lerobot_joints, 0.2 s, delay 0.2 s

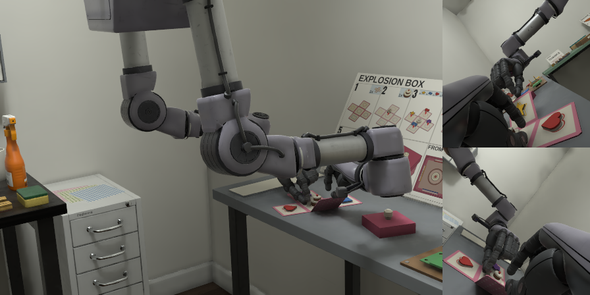R joints -2 11 91 87 -82 -90, 374 -102 63, 8 63 -77, 10 76 64, 0, tips 15 38 123, 21 58 125, 5 43 74, -11 40 66, -27 38 60. L joints -5 -5 86 74 -75 -96, 361 -4 19, 14 -63 -76, -17 75 -65, 0, tips 16 -38 123, 21 -58 126, 5 -43 75, -11 -40 66, -27 -38 60. Torso joints 622. Base. Camera -334 -1164 478, 38 90 -24, 92 -40 -5
{"right_j1.pos": -2.5, "right_j2.pos": 10.7, "right_j3.pos": 90.9, "right_j4.pos": 87.5, "right_j5.pos": -82.2, "right_j6.pos": -90.0, "right_grip.pos": 0, "right_thumb_x.pos": 15.2, "right_thumb_y.pos": 38.1, "right_thumb_z.pos": 123.4, "right_index_x.pos": 21.4, "right_index_y.pos": 57.8, "right_index_z.pos": 125.1, "right_middle_x.pos": 5.0, "right_middle_y.pos": 43.3, "right_middle_z.pos": 74.3, "right_ring_x.pos": -11.3, "right_ring_y.pos": 40.0, "right_ring_z.pos": 66.3, "right_little_x.pos": -27.1, "right_little_y.pos": 37.7, "right_little_z.pos": 59.5, "left_j1.pos": -5.1, "left_j2.pos": -5.0, "left_j3.pos": 86.0, "left_j4.pos": 73.9, "left_j5.pos": -75.3, "left_j6.pos": -96.2, "left_grip.pos": 0, "left_thumb_x.pos": 15.7, "left_thumb_y.pos": -38.0, "left_thumb_z.pos": 123.2, "left_index_x.pos": 21.4, "left_index_y.pos": -57.6, "left_index_z.pos": 125.5, "left_middle_x.pos": 5.0, "left_middle_y.pos": -43.3, "left_middle_z.pos": 74.5, "left_ring_x.pos": -11.3, "left_ring_y.pos": -40.4, "left_ring_z.pos": 66.0, "left_little_x.pos": -27.1, "left_little_y.pos": -37.7, "left_little_z.pos": 59.6, "t1.pos": 622.1, "forward.pos": 0.0, "left.pos": 0.0, "turn_left.pos": 0.0}

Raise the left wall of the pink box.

{"right_j1.pos": -2.9, "right_j2.pos": 5.2, "right_j3.pos": 95.6, "right_j4.pos": 81.8, "right_j5.pos": -82.9, "right_j6.pos": -85.6, "right_grip.pos": 0, "right_thumb_x.pos": 15.6, "right_thumb_y.pos": 37.1, "right_thumb_z.pos": 124.0, "right_index_x.pos": 21.2, "right_index_y.pos": 58.0, "right_index_z.pos": 125.1, "right_middle_x.pos": 5.0, "right_middle_y.pos": 43.3, "right_middle_z.pos": 74.4, "right_ring_x.pos": -11.3, "right_ring_y.pos": 40.0, "right_ring_z.pos": 66.3, "right_little_x.pos": -27.1, "right_little_y.pos": 37.7, "right_little_z.pos": 59.6, "left_j1.pos": -5.1, "left_j2.pos": -4.9, "left_j3.pos": 85.5, "left_j4.pos": 73.9, "left_j5.pos": -75.3, "left_j6.pos": -96.5, "left_grip.pos": 15, "left_thumb_x.pos": 12.7, "left_thumb_y.pos": -21.1, "left_thumb_z.pos": 127.2, "left_index_x.pos": 21.2, "left_index_y.pos": -57.7, "left_index_z.pos": 126.0, "left_middle_x.pos": 5.0, "left_middle_y.pos": -43.7, "left_middle_z.pos": 74.6, "left_ring_x.pos": -11.2, "left_ring_y.pos": -40.3, "left_ring_z.pos": 65.4, "left_little_x.pos": -26.9, "left_little_y.pos": -37.7, "left_little_z.pos": 58.9, "t1.pos": 621.6, "forward.pos": 0.0, "left.pos": 0.1, "turn_left.pos": 0.0}
